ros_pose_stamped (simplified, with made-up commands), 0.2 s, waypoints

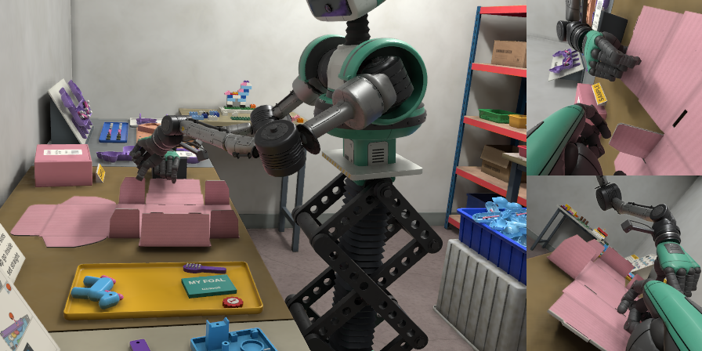R 498 -187 28, -2 52 -86, -3 85 52, 28, tips 17 17 106, 16 76 108, 6 44 75, -10 40 66, -21 39 59. L 598 -74 87, 59 -1 -81, 1 100 -1, 28, tips 17 -17 106, 16 -76 108, 6 -44 74, -10 -41 66, -22 -39 60. Base. Camera 546 1434 495, -18 -95 -25, -98 17 6
right_pose: {position: {x: 0.4985, y: -0.1869, z: 0.0283}, orientation: {x: 0.019, y: -0.963, z: -0.269, w: 0.004}}
right_gripper: {position: 0.0277}
right_thumb: {thumb_x: 0.0166, thumb_y: 0.0173, thumb_z: 0.1064}
right_index: {index_x: 0.0162, index_y: 0.0764, index_z: 0.1077}
right_middle: {middle_x: 0.0061, middle_y: 0.0437, middle_z: 0.0746}
right_ring: {ring_x: -0.0098, ring_y: 0.0401, ring_z: 0.0660}
right_little: {little_x: -0.0214, little_y: 0.0386, little_z: 0.0593}
left_pose: {position: {x: 0.5984, y: -0.0743, z: 0.0865}, orientation: {x: 0.003, y: 0.950, z: -0.005, w: 0.311}}
left_gripper: {position: 0.0276}
left_thumb: {thumb_x: 0.0165, thumb_y: -0.0172, thumb_z: 0.1065}
left_index: {index_x: 0.0161, index_y: -0.0760, index_z: 0.1075}
left_middle: {middle_x: 0.0064, middle_y: -0.0435, middle_z: 0.0745}
left_ring: {ring_x: -0.0100, ring_y: -0.0406, ring_z: 0.0657}
left_little: {little_x: -0.0216, little_y: -0.0387, little_z: 0.0596}
base: {forward: 0.0000, left: 0.0000, turn_left: 0.000}

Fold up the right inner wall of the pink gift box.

right_pose: {position: {x: 0.4985, y: -0.1865, z: 0.0285}, orientation: {x: 0.019, y: -0.963, z: -0.268, w: 0.004}}
right_thumb: {thumb_x: 0.0167, thumb_y: 0.0178, thumb_z: 0.1058}
right_index: {index_x: 0.0162, index_y: 0.0764, index_z: 0.1078}
right_middle: {middle_x: 0.0066, middle_y: 0.0435, middle_z: 0.0740}
right_ring: {ring_x: -0.0099, ring_y: 0.0400, ring_z: 0.0660}
right_little: {little_x: -0.0207, little_y: 0.0388, little_z: 0.0589}
left_pose: {position: {x: 0.5631, y: -0.0349, z: 0.0753}, orientation: {x: 0.008, y: 0.965, z: -0.004, w: 0.264}}
left_gripper: {position: 0.0281}
left_thumb: {thumb_x: 0.0165, thumb_y: -0.0170, thumb_z: 0.1064}
left_index: {index_x: 0.0160, index_y: -0.0761, index_z: 0.1075}
left_middle: {middle_x: 0.0064, middle_y: -0.0435, middle_z: 0.0743}
left_ring: {ring_x: -0.0100, ring_y: -0.0407, ring_z: 0.0654}
left_little: {little_x: -0.0206, little_y: -0.0388, little_z: 0.0594}
base: {forward: 0.0000, left: -0.0001, turn_left: 0.000}
